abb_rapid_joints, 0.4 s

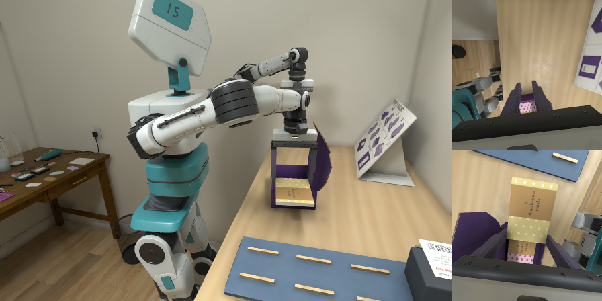R joints 116 26 -109 96 -68 81 -25, 458 -99 105, 0 0 -100, -100 1 0, 104. L joints 116 41 -93 84 -71 106 -46, 488 244 222, 0 0 -100, 100 -1 0, 30. Torso joints 390. Base. Camera 383 -880 498, -17 92 -35, 99 16 -4
T_ROB_R: MoveAbsJ [115.5,25.6,-109.0,95.6,-67.8,81.3,-25.0], vmax, fine, tool0;
T_ROB_R: g_MoveTo 104.3;
T_ROB_L: MoveAbsJ [116.4,41.5,-93.4,83.8,-71.4,105.9,-46.2], vmax, fine, tool0;
T_ROB_L: g_MoveTo 29.6;
Set_torso [390.1];
Set_base [0.0,0.0,0.0];

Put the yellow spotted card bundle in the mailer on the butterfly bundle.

T_ROB_R: MoveAbsJ [113.8,10.9,-107.1,84.5,-65.3,80.9,-21.2], vmax, fine, tool0;
T_ROB_R: g_MoveTo 94.3;
Set_base [0.0,-0.1,0.0];
